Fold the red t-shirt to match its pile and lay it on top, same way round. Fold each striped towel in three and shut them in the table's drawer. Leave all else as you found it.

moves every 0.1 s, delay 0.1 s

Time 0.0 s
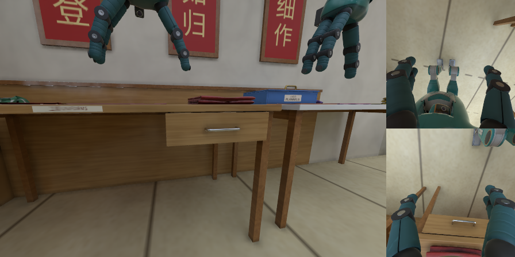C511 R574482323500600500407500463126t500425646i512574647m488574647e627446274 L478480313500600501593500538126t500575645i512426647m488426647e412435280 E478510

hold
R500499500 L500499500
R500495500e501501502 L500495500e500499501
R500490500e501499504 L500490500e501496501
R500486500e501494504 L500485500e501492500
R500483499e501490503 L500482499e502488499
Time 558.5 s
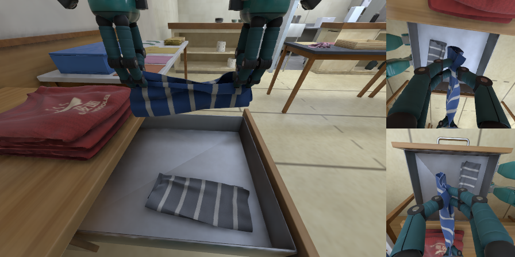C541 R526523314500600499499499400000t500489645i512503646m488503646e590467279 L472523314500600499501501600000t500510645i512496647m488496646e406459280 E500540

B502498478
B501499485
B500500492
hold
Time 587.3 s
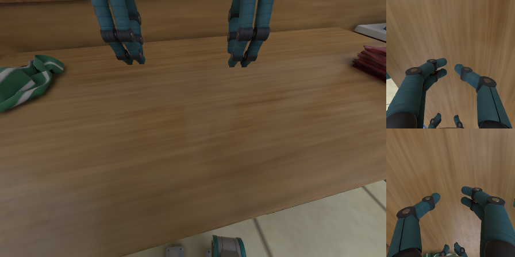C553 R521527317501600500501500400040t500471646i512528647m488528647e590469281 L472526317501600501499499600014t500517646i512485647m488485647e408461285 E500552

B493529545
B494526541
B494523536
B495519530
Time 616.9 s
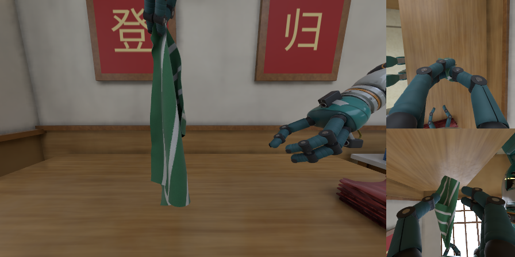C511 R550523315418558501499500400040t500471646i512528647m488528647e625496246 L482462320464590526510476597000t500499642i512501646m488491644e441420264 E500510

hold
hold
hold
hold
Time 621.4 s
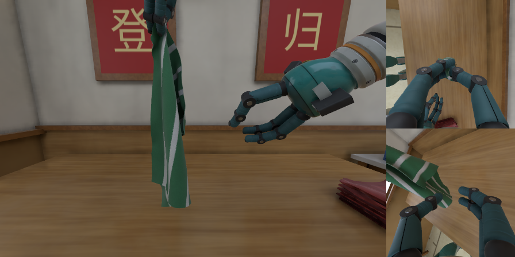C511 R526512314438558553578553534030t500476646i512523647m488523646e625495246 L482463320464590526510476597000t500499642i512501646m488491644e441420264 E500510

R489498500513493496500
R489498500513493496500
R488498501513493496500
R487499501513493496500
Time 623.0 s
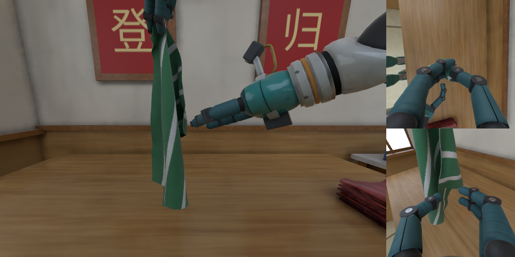C511 R507509316429537560565499576030t500476646i512523647m488523646e616502254 L482463320464590526510476597000t500499642i512501646m488491644e441420264 E500510

hold
hold
hold
R500500501
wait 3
R497500500
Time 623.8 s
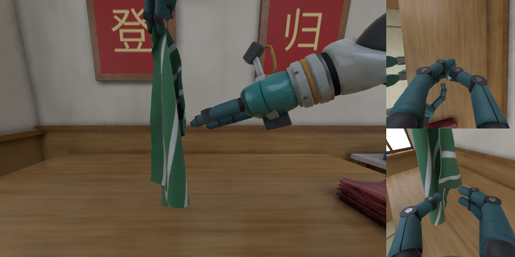C511 R507509316429537560565499576030t500476646i512523647m488523646e616502254 L482463320464590526510476597000t500499642i512501646m488491644e441420264 E500510

R495500500
R494500500499500499500
R493500499
R491500499
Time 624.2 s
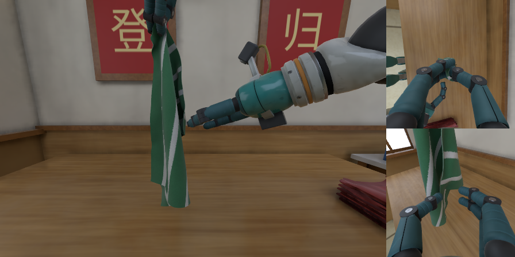C511 R505509316429538560565499576030t500476646i512523647m488523646e615503256 L482463320464590526510476597000t500499642i512501646m488491644e441420264 E500510

R489501499
R489501500
R489501501
R489500502
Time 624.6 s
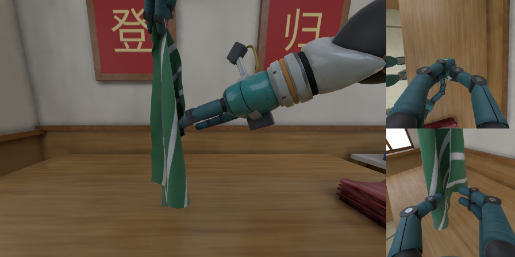C511 R501510316430538560565499576030t500476646i512523647m488523646e611505259 L482463320464590526510476597000t500499642i512501646m488491644e441420264 E500510

R489500503
R492500505
R497500506
R500501508
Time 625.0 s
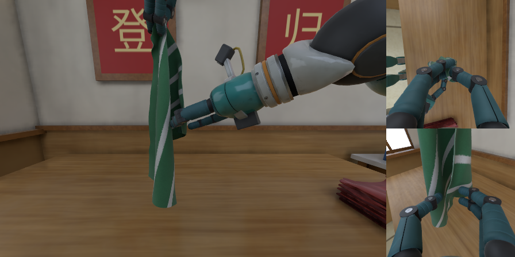C511 R497510318430538560565499576030t500476646i512523647m488523646e607506262 L482463320464590526510476597000t500499642i512501646m488491644e441420264 E500510

R500501509
R500500508
R500500506
R500500504
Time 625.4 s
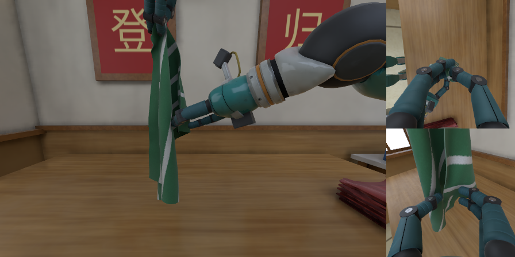C511 R497510321430538560565499576030t500476646i512523647m488523646e606505262 L482463320464590526510476597000t500499642i512501646m488491644e441420264 E500510

hold
hold
hold
hold
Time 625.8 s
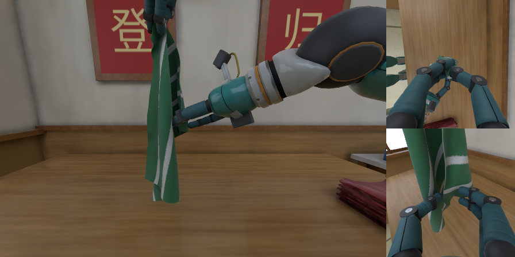C511 R497510322429538560565499576030t500476646i512523647m488523646e606505263 L482463320464590526510476597000t500499642i512501646m488491644e441420264 E500510

hold
hold
hold
hold
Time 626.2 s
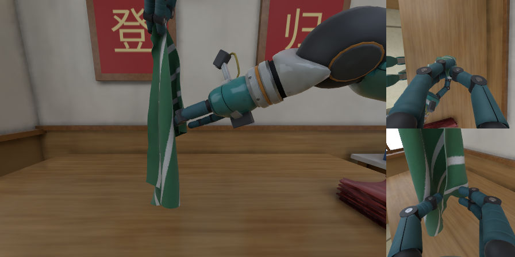C511 R497510322430538560565499576030t500476646i512523647m488523646e606505263 L482463320464590526510476597000t500499642i512501646m488491644e441420264 E500510

hold
hold
hold
hold
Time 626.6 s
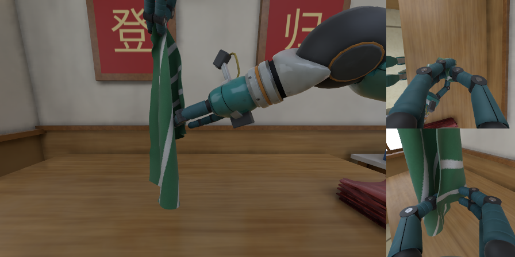C511 R497510322430538560565499576030t500476646i512523647m488523646e606505263 L482463320464590526510476597000t500499642i512501646m488491644e441420264 E500510

hold
hold
hold
hold
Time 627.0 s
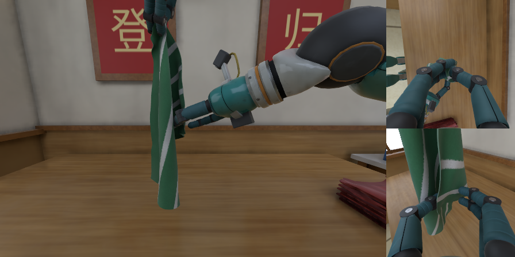C511 R497510322430538560565499576030t500476646i512523647m488523646e606505263 L482463320464590526510476597000t500499642i512501646m488491644e441420264 E500510

hold
hold
hold
hold
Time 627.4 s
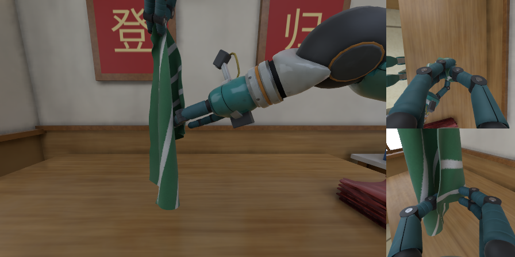C511 R497510322430538560565499576030t500476646i512523647m488523646e606505263 L482463320464590526510476597000t500499642i512501646m488491644e441420264 E500510

hold
hold
hold
hold
hold
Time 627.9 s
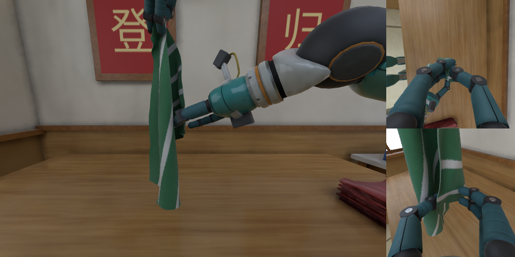C511 R497510322430538560565499576030t500476646i512523647m488523646e606505263 L482463320464590526510476597000t500499642i512501646m488491644e441420264 E500510

hold
hold
hold
hold
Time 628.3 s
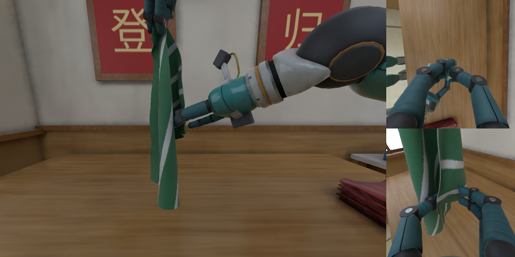C511 R497510322430538560565499576030t500476646i512523647m488523646e606505263 L482463320464590526510476597000t500499642i512501646m488491644e441420264 E500510

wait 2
Rt500505500i500495500m500496500
hold
Rt500505500i500495500m500496500
Rt500505500i500495500m500496500
Rt500505500i500495500m500496500
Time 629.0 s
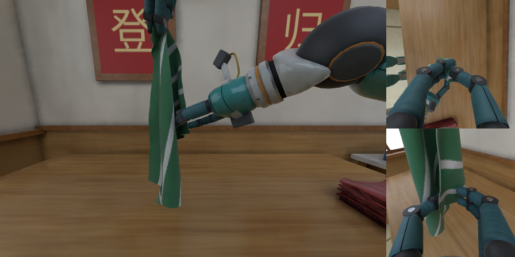C511 R497510322430538560565499576020t500481645i512518647m488519646e606505263 L482463320464590526510476597000t500499642i512501646m488491644e441420264 E500510

Rt500505500i500495500m500496500
Rt500505500i500495500m500496500
Rt500505500i500495500m500496500
Rt500505500i500495500m500496500
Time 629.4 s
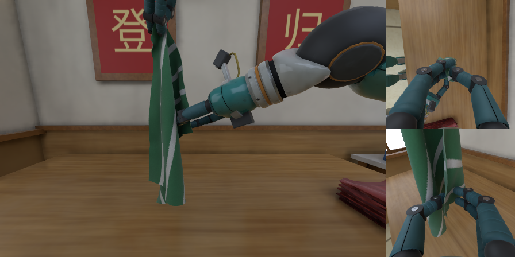C511 R497510322430538560565499576010t500487646i512513647m488515646e606505263 L482463320464590526510476597000t500499642i512501646m488491644e441420264 E500510

Rt500505500i500494500m500496500
Rt500505500i500494500m500496500
Rt500505500i500494500m500496500
Rt500505500i500494500m500495500
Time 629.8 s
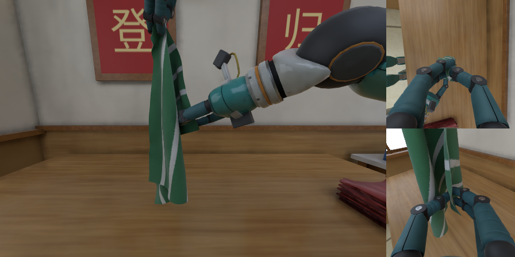C511 R497510322430538560565499576000t500493646i512507647m488510646e606505263 L482463320464590526510476597000t500499642i512501646m488491644e441420264 E500510

Rt500505500i500494499m500495500
Rt500505499m500495500
Rt500502499m500494500
Ri500496498m500493499
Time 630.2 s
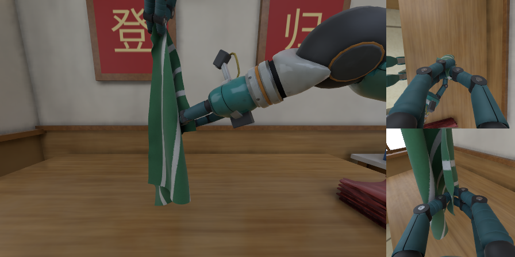C511 R497510322430538560565499576000t500494647i512506648m488507647e606505263 L482463320464590526510476597000t500499642i512501646m488491644e441420264 E500510

Rt500505498i500495498m500497499
Rt500516492i500487494m500490494
Rt500526485i500480489m500483490
Rt500530481i500476486m500478487
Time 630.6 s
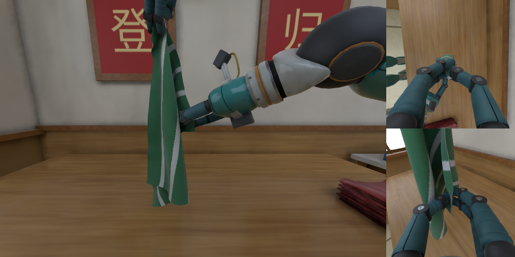C511 R497510322430538560565499576000t500494646i512504648m488506647e606505263 L482463320464590526510476597000t500499642i512501646m488491644e441420264 E500510

hold
hold
hold
hold
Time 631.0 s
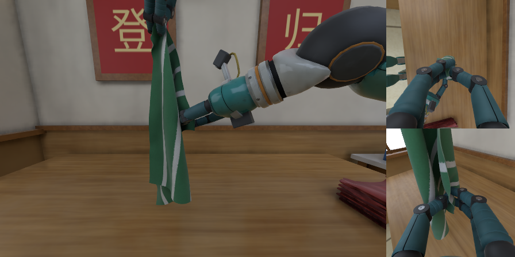C511 R497510322429538560565499576000t500496646i512503647m488506647e606505263 L482463320464590526510476597000t500499642i512501646m488491644e441420264 E500510

hold
hold
hold
hold
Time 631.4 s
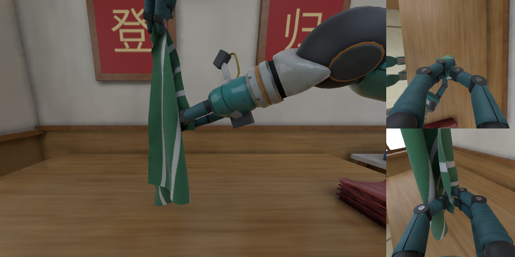C511 R497510322429538560565499576000t500496646i512503647m488506647e606505263 L482463320464590526510476597000t500499642i512501646m488491644e441420264 E500510

hold
hold
hold
hold
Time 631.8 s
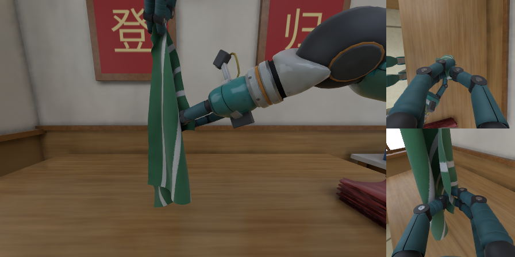C511 R497510322429538560565499576000t500496646i512503647m488506647e606505263 L482463320464590526510476597000t500499642i512501646m488491644e441420264 E500510

hold
hold
hold
hold
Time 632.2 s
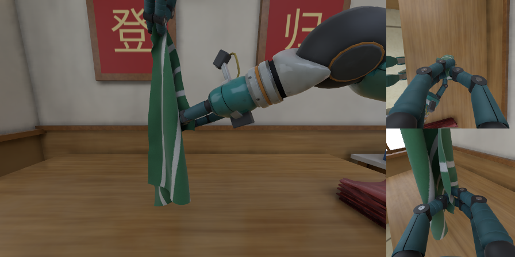C511 R497510322429538560565499576000t500496646i512503647m488506647e606505263 L482463320464590526510476597000t500499642i512501646m488491644e441420264 E500510

hold
hold
hold
hold
R503498501499499497500 L499499501501500499500
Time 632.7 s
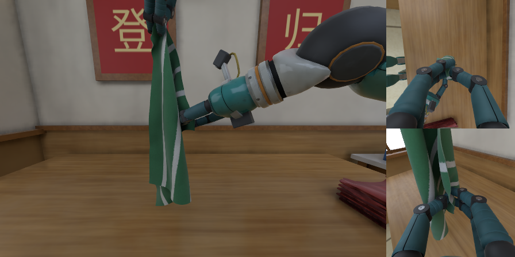C511 R497510322429538560565499576000t500496646i512503647m488506647e606505263 L482463320464590526510476597000t500499642i512501646m488491644e441420264 E500510

R506497502499499494500 L498498502501500498500
R509495503499499492500 L497498503501500498500
R510495503498498491500 L496502505501500497500
R511494504498497489500 L496504507501500497500
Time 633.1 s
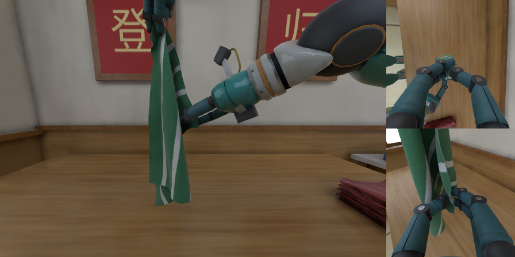C511 R499509323432543559564496577000t500496646i512503647m488506647e607499264 L481462321466590527510475596000t500499642i512501646m488491644e440419264 E500510

R511494505498497487500 L496505508501500496500
R512493506498497486500 L496505508501500496500
R513492507498497485500 L495505508501500496500
R514490508498497484500 L495506509501500495500
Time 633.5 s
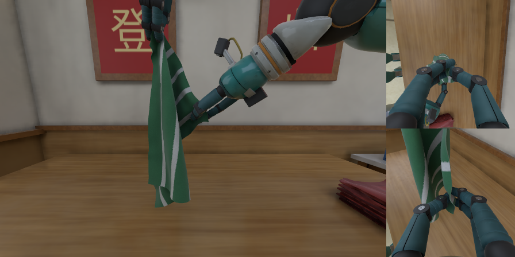C511 R504506325438557554559488580000t500496646i512503647m488506647e608487266 L480464324471591528508473596000t500499642i512501646m488491644e436421265 E500510

R513490508498496484500 L495506510501500495500
R513489509497496483500 L495507511502500495500
R513489509497496482500 L495507511502500495500
R511488509498496482500 L494508511502500495500
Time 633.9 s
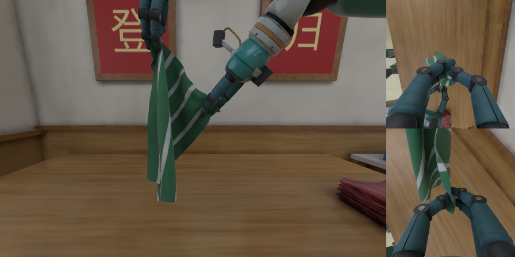C511 R511502328451572549550478584000t500496646i512503647m488505647e605476269 L478467328477593530507471595000t500499642i512501646m488491644e432423267 E500510

R510488510498496481500 L495508511502501495500
R510487511498496481500 L495509511502501495500
R509487512498497481500 L495509512501500495500
R509488512499497481500 L496509512502500495500
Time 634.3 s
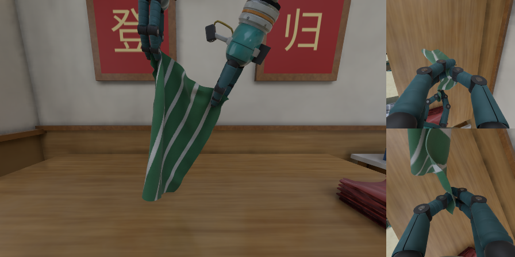C511 R516497332469585543538469587000t500496646i512503647m488506647e597466273 L476470333484593532505468595000t500499642i512501646m488491644e427425268 E500510

R508488513499496482500 L496509511502500495500
R507488513499497483500 L496508511502500496500i500519489
R506488512499497483500 L496508511502500496500
R506488512499497483500 L496509510502500496500
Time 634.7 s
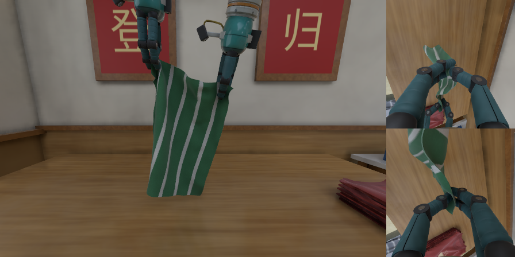C511 R520492337491592539524464590000t500496646i512503647m488506646e587457277 L474474338490593535503466594000t500499642i512501646m488491644e424428269 E500510

R505488512499497485500 L497508509501501496500
R504489511499497486500 L497508509501501496500
R504490510499498487500 L497507508502500496500
R503491509499498488500 L498507507
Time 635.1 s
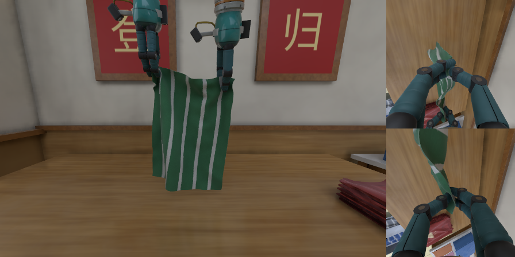C511 R523487342510593537511463592000t500496646i512503647m488506646e576451279 L473478342496593536502464593000t500499642i512501646m488491644e421431271 E500510

R502492509500498490500 L499506507501500498500
R501494508500498491500 L499506506501500497500
R501495507500498492500 L499504505
hold
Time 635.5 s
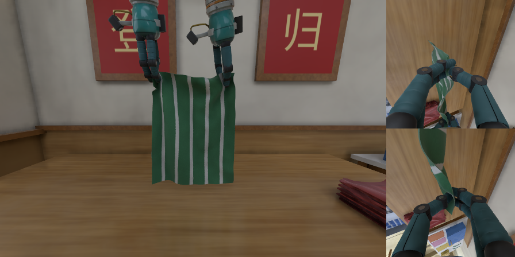C511 R524484345523591536503463593000t500496646i512503647m488506646e567448279 L472481346499592538501462592000t500499642i512501646m488491644e419434271 E500510

R500499501 L500501501
hold
hold
hold
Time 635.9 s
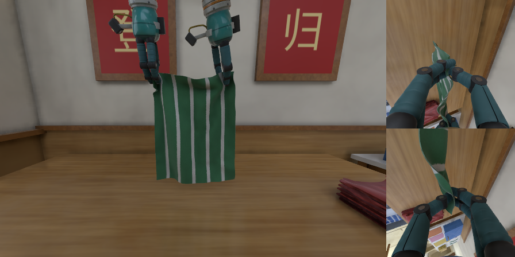C511 R525483346526590536501463593000t500496646i512503647m488505646e565447279 L472481346500592538501462592000t500499642i512501646m488491644e419434272 E500510

hold
L500499501
R500500501 L499498502
hold
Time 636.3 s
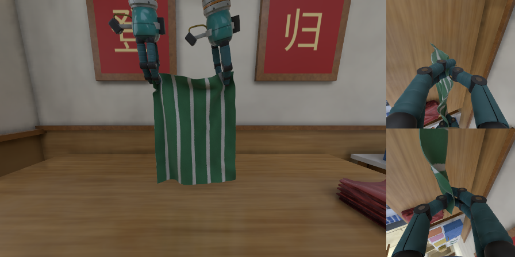C511 R525483346526590536501463593000t500496646i512503647m488505646e565447279 L472481346500592538501462592000t500499642i512501646m488491644e419434272 E500510

hold
hold
hold
hold
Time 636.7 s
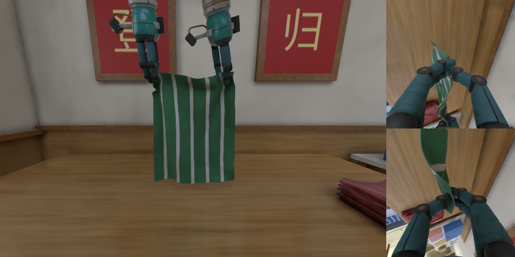C511 R525483347526590536501463593000t500496646i512503647m488505646e565447279 L472481347500592538501462592000t500499642i512501646m488491644e419434272 E500510

hold
hold
hold
hold
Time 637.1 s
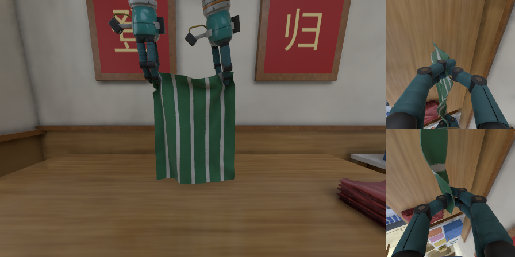C511 R525483346526590536501463593000t500496646i512503647m488505646e565447279 L472481347500592538501462592000t500499642i512501646m488491644e419434272 E500510

hold
hold
Rm500479489
hold
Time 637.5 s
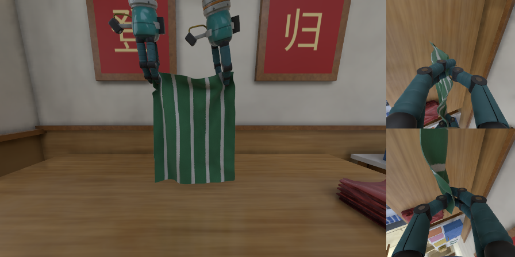C511 R525483346526590536501463593000t500496646i512503647m488505646e565447279 L472481347500592538501462592000t500499642i512501646m488491644e419434272 E500510

hold
hold
hold
hold
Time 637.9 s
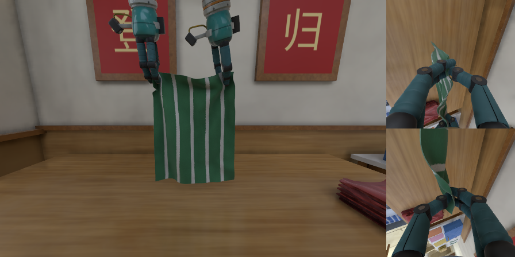C511 R525483346526590536501463593000t500496646i512503647m488506646e565447279 L472481347500592538501462592000t500499642i512501646m488491644e419434272 E500510

hold
E500503
E500519
E500547
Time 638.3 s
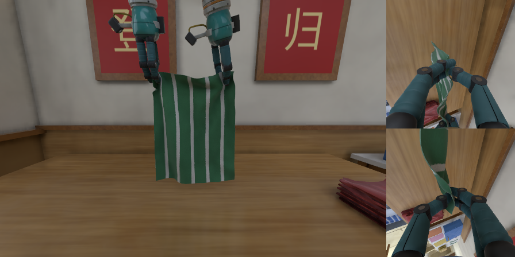C511 R525483346526590536501463593000t500496646i512503647m488506646e565447279 L472481347500592538501462592000t500499642i512501646m488491644e419434272 E500510

E500577
E500594
E500590
E500565
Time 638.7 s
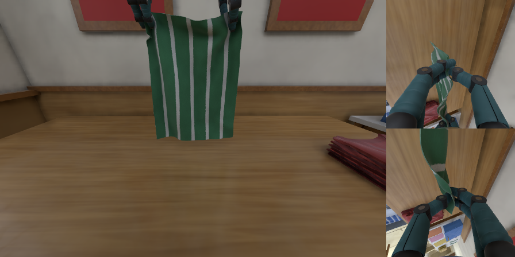C529 R525475347526590536501463593000t500496646i512503647m488506646e565440279 L472473347500592538501462592000t500499642i512501646m488491644e419426272 E500528

hold
hold
hold
hold
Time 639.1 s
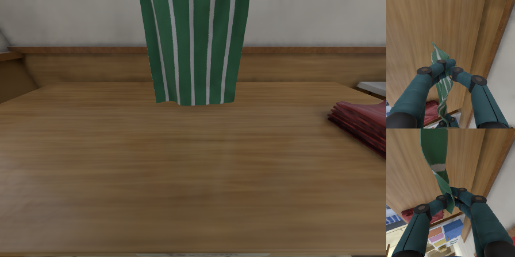C539 R525471348526590536501463593000t500496646i512503647m488506646e565436280 L472469348500592538501462592000t500499642i512501646m488491644e419422273 E500538

hold
hold
hold
hold
hold
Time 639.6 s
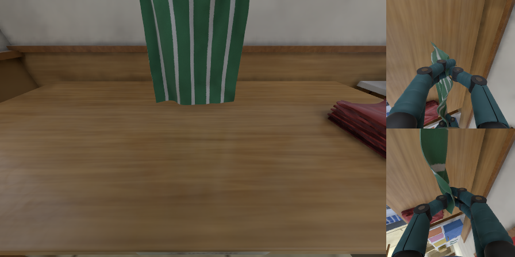C539 R525471348526590536501463593000t500496646i512503647m488506646e565435280 L472469348500592538501462592000t500499642i512501646m488491644e419422273 E500538

R500502507 L500502507
R501503514 L499504514
R501505517501500501500 L499506517
R501505517 L499506517501500499500
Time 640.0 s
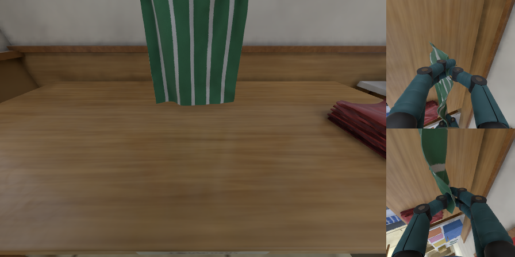C539 R525472351526590536501463593000t500496646i512503647m488506646e563436281 L472470351500592538501462592000t500499642i512501646m488491644e421424274 E500538

R501506517501499501500 L500507517
R501508516501499501500 L499508516501500500500
R501509515501499502500 L499510515501500500500
R501510513501499502500 L498511513
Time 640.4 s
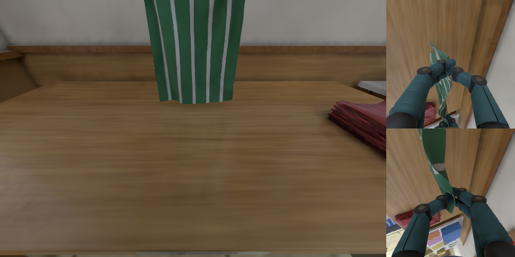C539 R526474358524590537501462592000t500496646i512503647m488506646e559438282 L472473358501592539501461592000t500499642i512502645m488491644e425427277 E500538

R501511510502499502500 L499512510502500500500
R500512505 L500513506
R501514498 L500516500
R500517493499500500500 L500517495499500500500
